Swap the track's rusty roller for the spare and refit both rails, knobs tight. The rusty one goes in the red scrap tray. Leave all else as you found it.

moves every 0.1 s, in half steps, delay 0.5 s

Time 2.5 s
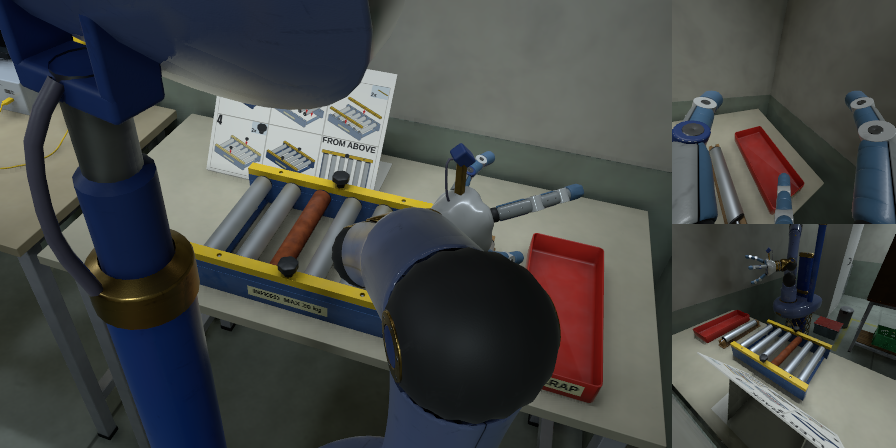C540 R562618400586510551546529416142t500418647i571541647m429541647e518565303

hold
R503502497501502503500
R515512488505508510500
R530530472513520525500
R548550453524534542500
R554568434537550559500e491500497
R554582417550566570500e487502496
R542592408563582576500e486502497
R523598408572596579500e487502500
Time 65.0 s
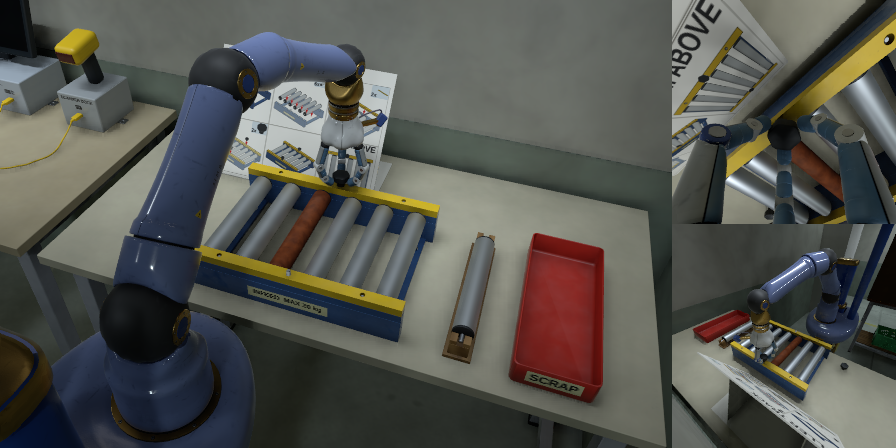C540 R506681502500600500489500401033t500475647i522512646m479513647e461597438

R500498500500426500500t500516492i480489489m520486488
R500498500500396500500t500514494i483490491m518487490
R500498500502384501500t500515493i482489490m519487489
R500498500502384501500t500516493i481488490m521487488
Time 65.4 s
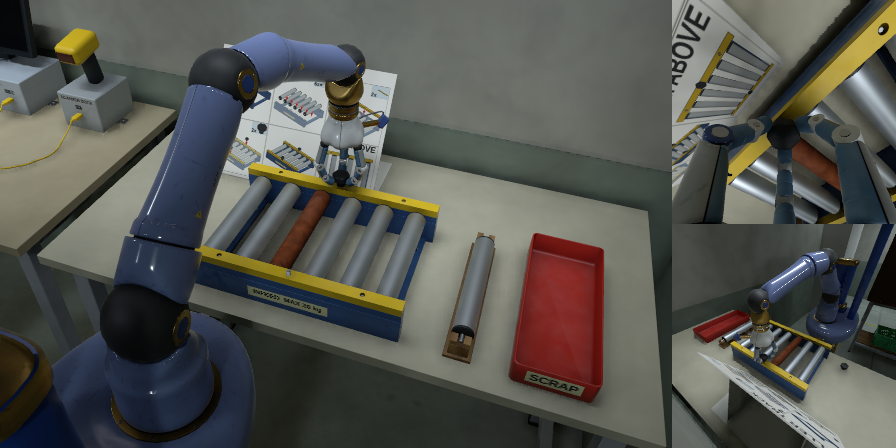C540 R505681502500600500489500401029t500478646i520511646m482512646e461597438

R500498500502384501500t500517492i480488489m522486487
R500498500500384500500
R500498500499384502500t500516493i481488490m521487488
R500498500499384502500
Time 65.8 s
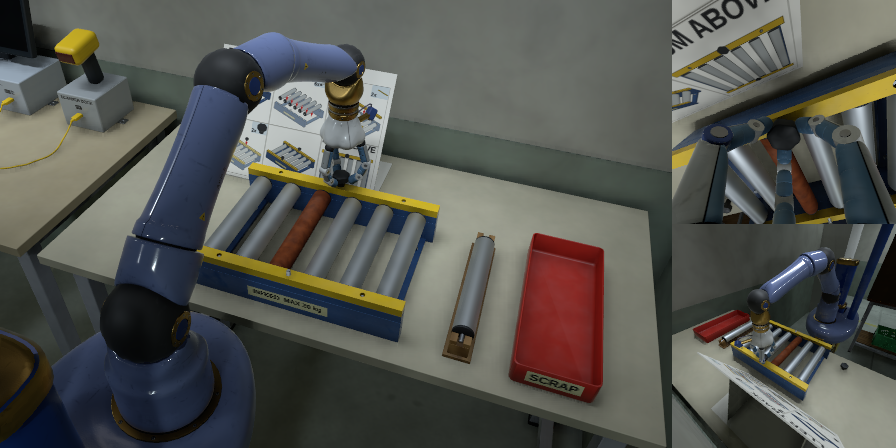C540 R506681502500600500550500414029t500477646i519512646m481511646e464596436

R500498500501384503500i482489490m520487488
R498498499502384501500
R498498499502384501500
R498498499501384503500
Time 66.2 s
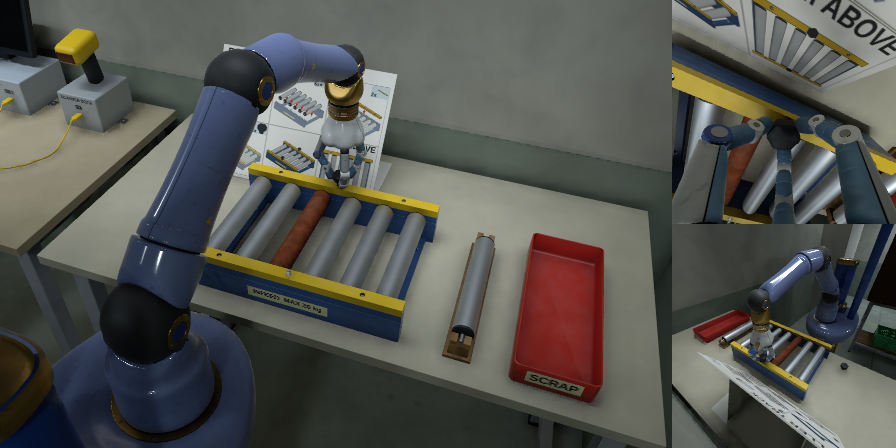C540 R506681502500600500599500489029t500477646i519512646m481511646e468596434

R498498499499384502500
R498498499500386500500t500515493i483488491m520488489
R498496499500384500500e527506488
R500496500499384502500
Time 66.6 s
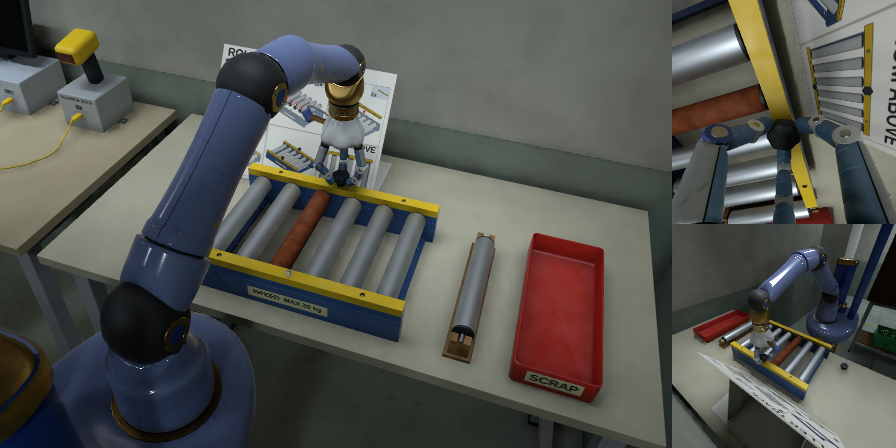C540 R506681502500600501574499567029t500477646i519512646m481511646e472595432

R500498500501384503500
R498496499501386503500
R498496499500386500500
R500498500500384500500
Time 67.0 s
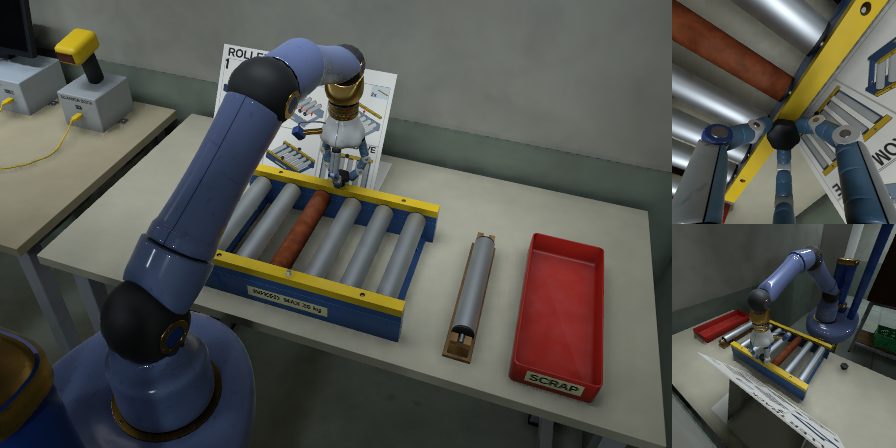C540 R506681502500600500511500599029t500477646i519512646m481511646e477596430

R501496498502382501500
R500496500502384501500
R500496500500384500500
R500496500500384500500
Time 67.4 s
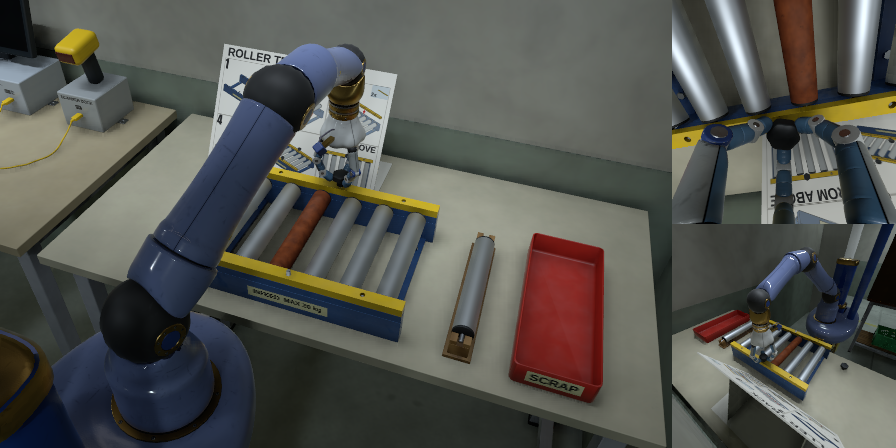C540 R506681503500600500434500575029t500476646i519511646m481511646e482598428

R500496500502384501500i484489491m518488490
R500496500502402501500t500507497i492495496m509494496
R502496501500428500500t500499500i499500500m500499500
R502496501500458500500i501500500m499500500
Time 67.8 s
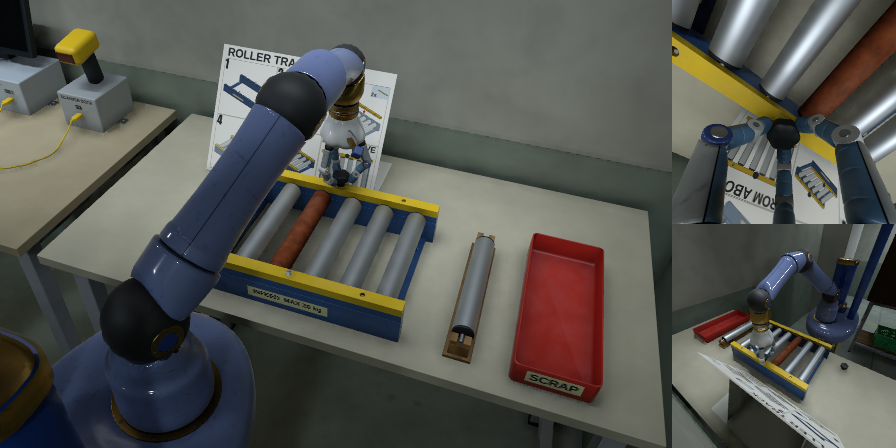C540 R506681502500600500400500501029t500477646i520511646m481511646e486600426

Rt500498500i501500500m499501500
R500500500500526500500t500498500i502499499m499501499
R500500500500574500500t500496500i503500499m498502499e493494502
R498500499500604500500t500496500i505502499m494503499
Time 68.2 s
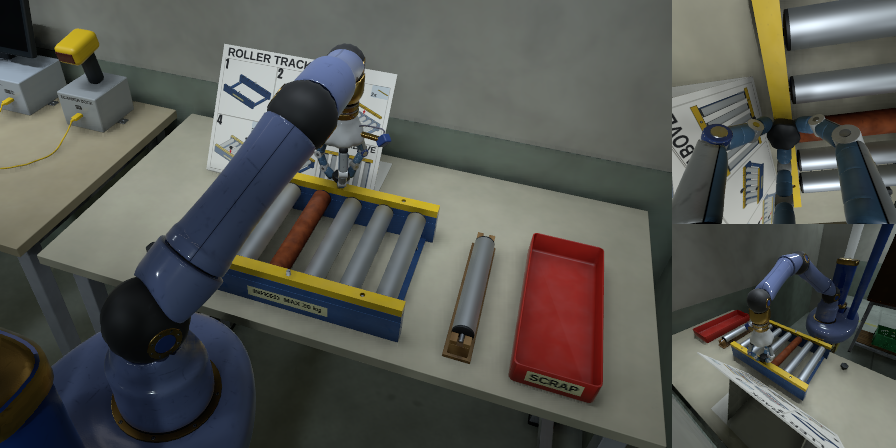C540 R506681502500600500425499434032t500476646i520513647m480512647e489602425

R501500498498614499500i504503500m495502500
R498500499498616499500
R499500502498616499500i501501501
R500500500500614500500t500499501
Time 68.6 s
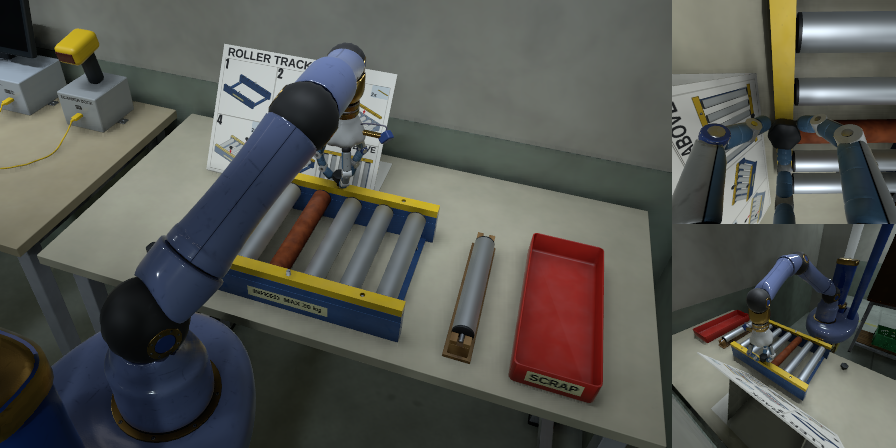C540 R506680502499600500409500458037t500473646i523513646m478513646e489602425

R500500500500616500500
R501498498498616499500t500499500
R500500500498614499500
R500500500498614499500
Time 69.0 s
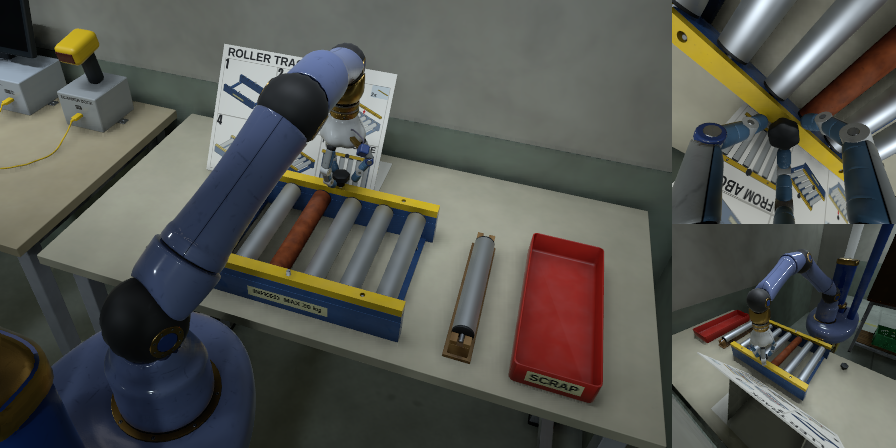C540 R506681502500600500408500539044t500470646i527515646m474515646e485599427

R500498500500614500500e485494508
R500498500500614500500
R501500498500614500500
R499500497498614499500
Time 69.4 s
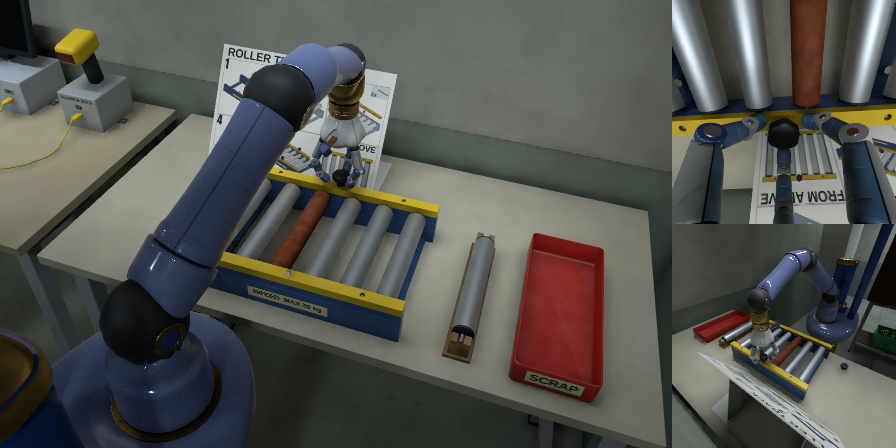C540 R506681502500600500468500595045t500469646i527515647m474515646e480597429

R498500499498616499500
R500500500498614499500
R500500500501614498500
R500500500501616498500
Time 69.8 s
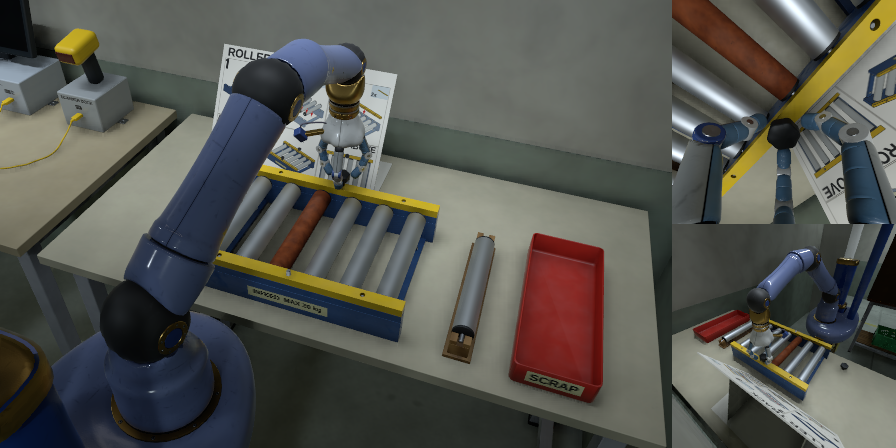C540 R506681502500600501548500588045t500469646i527515647m474515646e476596430

R500498500500616500500
R502500501498614499500
R500500500498614499500
R500500500501614498500
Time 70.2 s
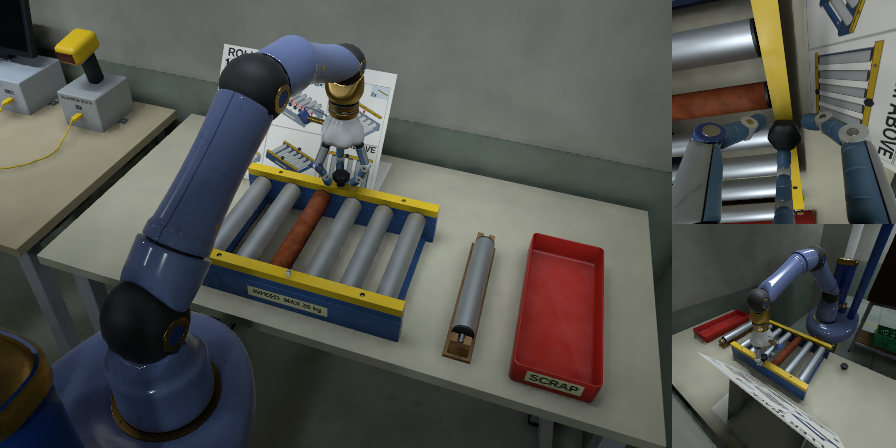C540 R506681502500600501597500524045t500469646i527515647m474515646e471595433

R500500500501616498500e485500508
R501500498498616499500t500504500i496498500m504498500
R501500498498614499500
R500500500500596500500t500504500i496497500
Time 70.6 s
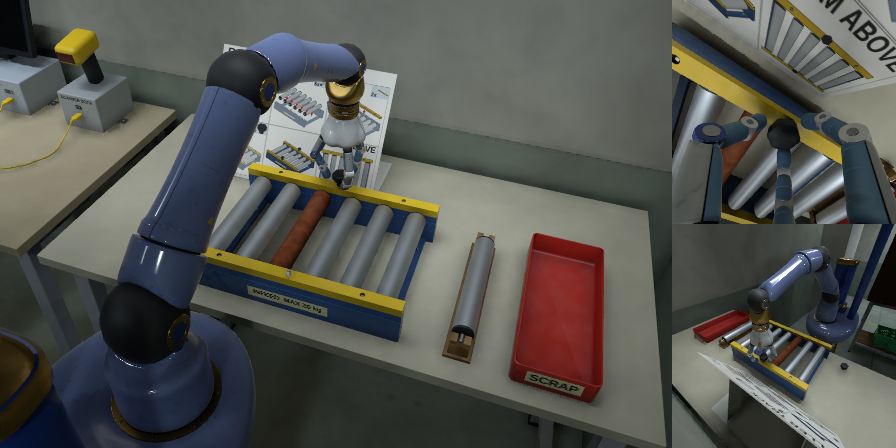C540 R506681502500600500588500453045t500469646i527515647m474515646e467596435

R500498500500572500500t500504500i496497500m504498500
R500500500498542499500t500504500i496497500m504498500
Rt500504500i495498500m504498500
Rt500499500i499500500m500499500
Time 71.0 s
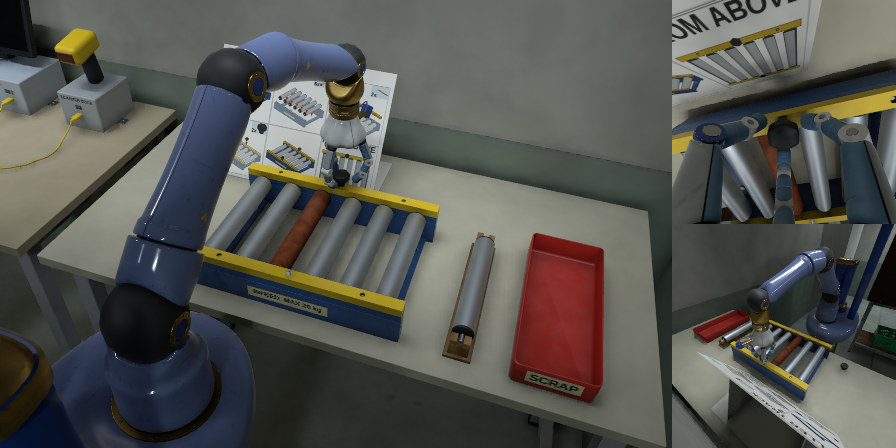C540 R506681502500600500516500401038t500473646i524514647m477514646e463596437

R500500500500500500500t500506498i491496496m507495497
Rt500512495i484491491m515490492
Rt500516493i480489489m519488489
R500498500500470500500t500510495i486492493m513492493
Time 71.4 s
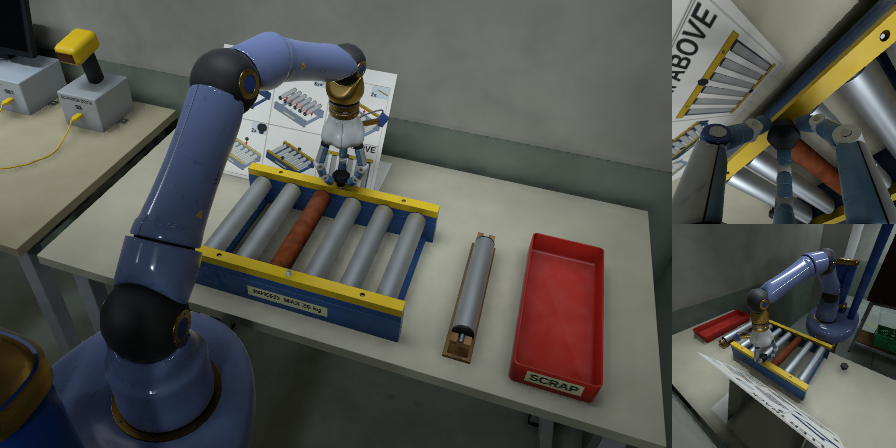C540 R506680502500600500490500400033t500475647i521512647m479513647e461597438

R500498500502426501500t500510496m513492494
R500498500502396501500i486492493
R498498499502386501500t500512495i484491492m516491492
R498498499500384500500t500514494i482490491m518490491
R498498499500384500500t500515494i481489490m519489490
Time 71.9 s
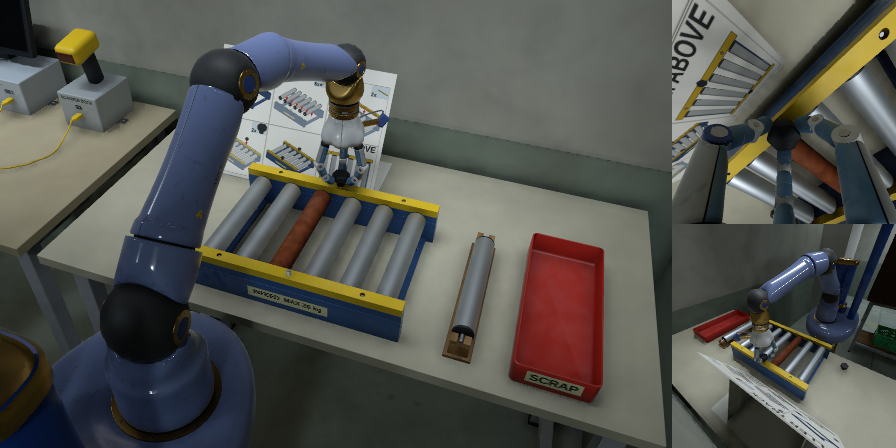C540 R506681502500600500505500400030t500477646i520511646m480512646e462597438

R500498500501386503500m519489490
R500498500501386503500
R501498498502386501500i481488490
R498498499502384501500
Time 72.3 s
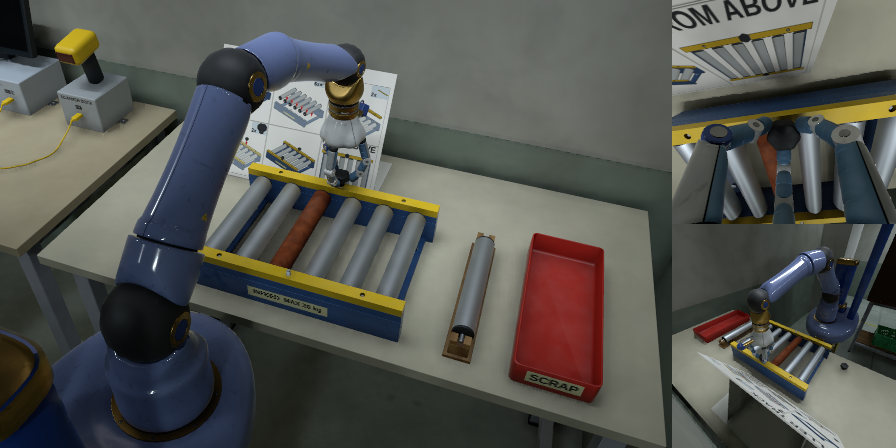C540 R506681502500600500569500427030t500477646i520511646m480512646e465596436

R500498500500384500500
R500498500499384502500
R500498500499386502500
R500498500502386501500
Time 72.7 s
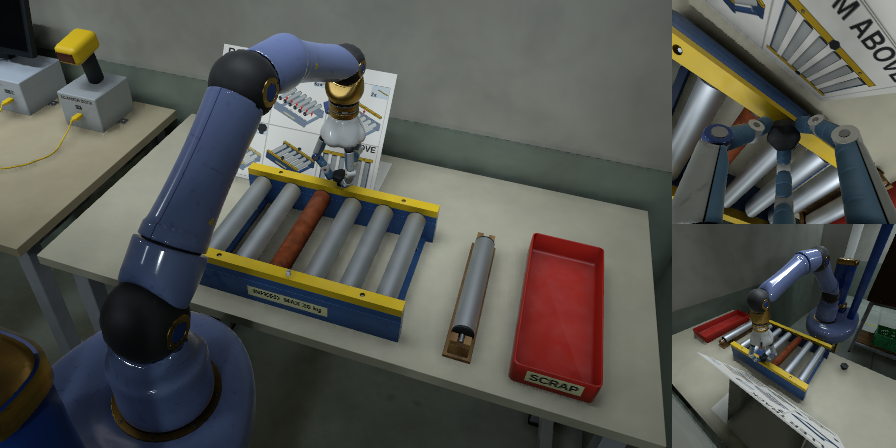C540 R506681503500600501600500501030t500477646i519511646m480511646e469595433

R500498500502384501500e529504484
R500498500500384500500
R500498500499386502500
R500498500499384502500
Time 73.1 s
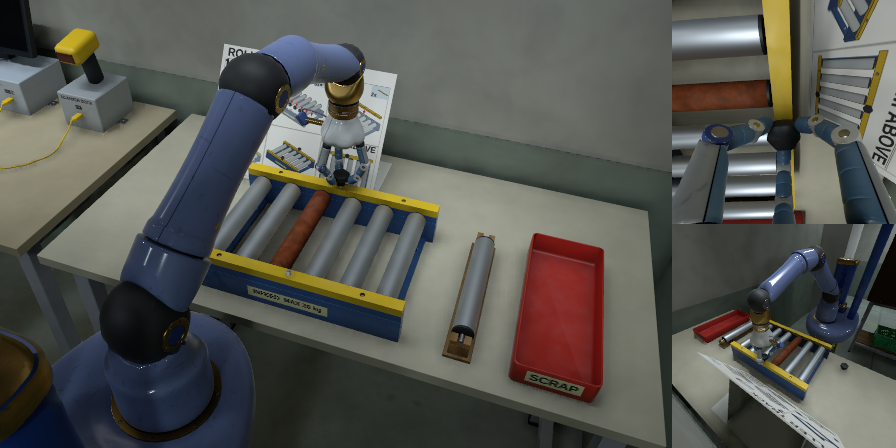C540 R506681503500600500566500575029t500477646i519511646m480511646e474596432

R500498500502384501500
R500498500502384501500
R500496500502386501500
R500496500500386500500
